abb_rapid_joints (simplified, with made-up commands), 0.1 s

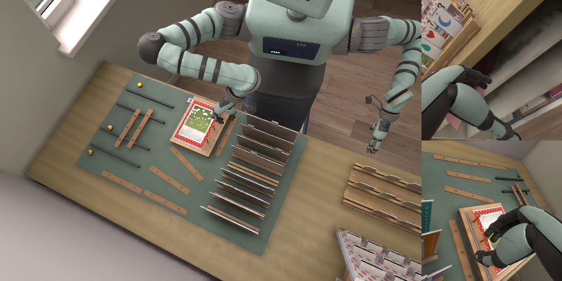R joints 118 63 -86 134 -134 128 -62, 418 -159 923, 4 18 -98, 37 -92 -15, 25, tips 13 20 105, 18 58 106, 4 58 105. L joints -35 43 22 143 58 -66 35, 287 384 720, -1 0 -100, -100 0 1, 81, tips 13 10 103, 18 -89 104, 3 -90 105. Torso joints 140. Base. Camera 839 -5 1832, -34 -19 -92, -26 96 -10
T_ROB_R: MoveAbsJ [118.3,63.4,-85.6,134.1,-133.9,128.3,-62.2], v10, fine, tool0;
T_ROB_R: g_MoveTo 24.9;
T_ROB_R: Set_thumb [13.0,20.4,104.6];
T_ROB_R: Set_index [17.8,57.6,105.5];
T_ROB_R: Set_middle [3.6,58.2,105.2];
T_ROB_L: MoveAbsJ [-34.7,43.3,22.1,142.8,57.9,-66.2,35.1], v10, fine, tool0;
T_ROB_L: g_MoveTo 80.6;
T_ROB_L: Set_thumb [12.7,10.3,103.3];
T_ROB_L: Set_index [17.8,-89.0,104.3];
T_ROB_L: Set_middle [3.4,-89.5,105.2];
Set_torso [140.1];
Set_base [0.0,0.0,0.0];

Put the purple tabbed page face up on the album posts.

T_ROB_R: MoveAbsJ [122.3,61.8,-86.2,134.0,-133.9,126.9,-69.0], v200, fine, tool0;
T_ROB_R: g_MoveTo 19.4;
T_ROB_R: Set_thumb [13.0,23.8,104.1];
T_ROB_R: Set_index [17.8,55.8,105.0];
T_ROB_R: Set_middle [3.6,57.8,105.6];
Set_base [0.1,0.0,0.0];
